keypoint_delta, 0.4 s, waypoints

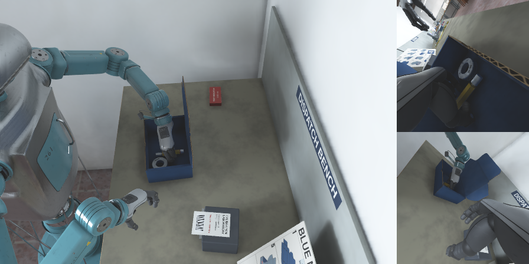R -191 901 453, 17 99 0, 51 -8 86, 67, tips 15 5 124, 21 88 125, 4 88 126. L -134 1043 775, 24 97 3, -12 0 99, 17, tips 17 -25 106, 17 -69 108, 6 -44 71. Base. Camera 1046, -3 76 65, 100 3 0

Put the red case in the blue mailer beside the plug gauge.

R500500500502500504498501496t500500501i500500500m500500500 L500487500t500500500i500500500m500500503 B500500500
